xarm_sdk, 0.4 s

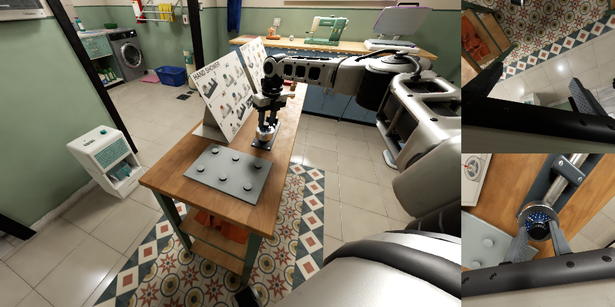R 542 -412 98, 0 0 -100, -8 -100 0, 36. L 322 292 277, 0 0 -100, 0 100 0, 110. Base. Head -27 43. Camera 114 -38 454, 65 -33 -68, -45 -89 0
right.set_servo_cartesian([542.3, -411.8, 98.4, 179.9, 0.0, -4.6])
right.set_gripper_position(275)
left.set_servo_cartesian([322.3, 291.6, 277.1, 180.0, 0.0, -180.0])
left.set_gripper_position(850)
base.move(0.0, 0.0, 0.0)
head.move(-27.0, 42.9)

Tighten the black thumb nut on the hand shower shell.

right.set_servo_cartesian([542.7, -411.5, 98.6, 179.9, 0.0, -4.6])
right.set_gripper_position(160)
left.set_servo_cartesian([322.4, 291.8, 277.1, 180.0, 0.0, -180.0])
